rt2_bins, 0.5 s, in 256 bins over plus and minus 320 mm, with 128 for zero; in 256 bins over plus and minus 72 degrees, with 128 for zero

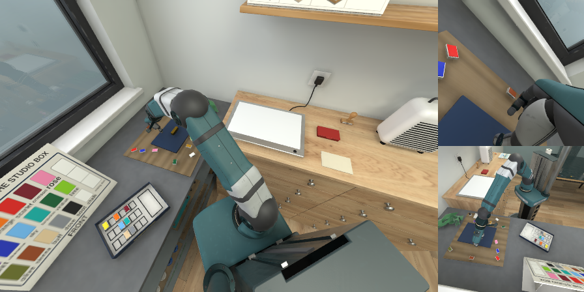R 688 262 65, 6 -17 -98, 81 59 -5, 23, tips 16 20 125, 15 73 125, 6 44 74. Base. Camera 8 146 710, 54 -22 -81, -37 -93 0

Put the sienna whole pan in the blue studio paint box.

0 180 107 128 108 109 148 193 128 128 128 128 128 128 128 128 128 128 128 128
